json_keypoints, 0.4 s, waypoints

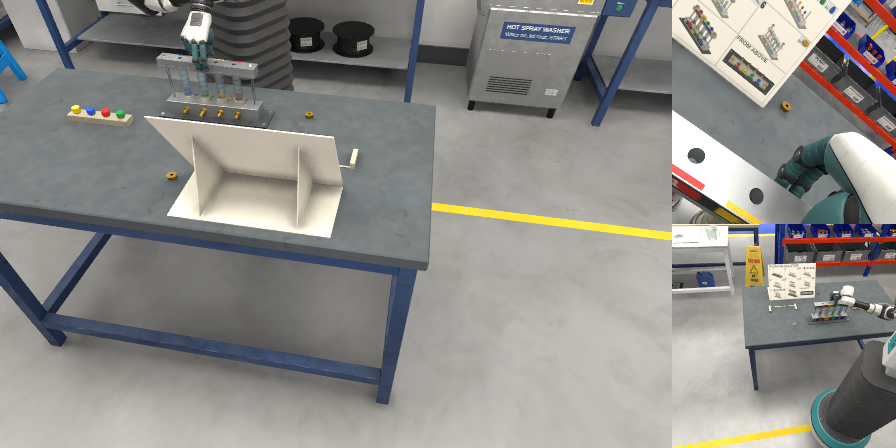R 400 -496 1027, 0 -1 -100, 51 -86 1, 34, tips 15 22 125, 24 71 125, 6 71 125, -10 43 56, -22 42 51. Base. Camera 1523 -1241 1663, -45 54 -71, 76 64 1
{"arm": {"points": [400.3, -494.1, 1146.8, 386.2, -472.2, 1026.6, 413.7, -519.0, 1027.1], "thumb": [15.4, 21.6, 124.6], "index": [23.6, 70.9, 124.9], "middle": [5.8, 70.7, 125.3], "ring": [-9.7, 43.0, 56.2], "little": [-21.9, 42.1, 50.7]}, "base": [0.0, 0.0, 0.000]}

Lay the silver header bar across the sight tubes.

{"arm": {"points": [400.9, -493.5, 1141.1, 390.7, -478.0, 1021.0, 410.6, -511.9, 1021.3], "thumb": [17.9, 49.9, 116.4], "index": [21.7, 56.8, 121.3], "middle": [5.3, 56.0, 119.6], "ring": [-9.9, 42.3, 56.0], "little": [-21.3, 41.3, 51.4]}, "base": [-0.1, 0.1, 0.000]}
